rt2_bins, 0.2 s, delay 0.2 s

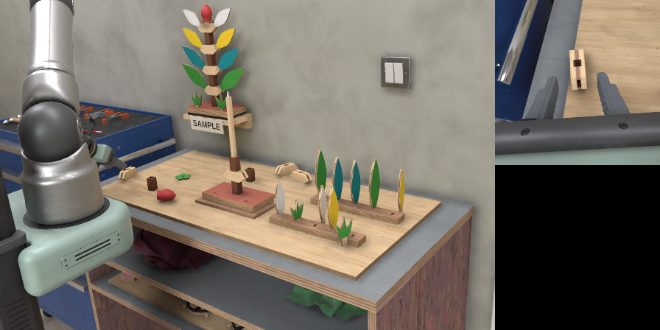R 441 406 69, 75 15 -64, 19 -98 0, 46. Base. Camera -467 -944 593, 70 63 -33, 65 -76 -8

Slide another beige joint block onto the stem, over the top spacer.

0 145 132 114 128 128 128 149 128 128 128
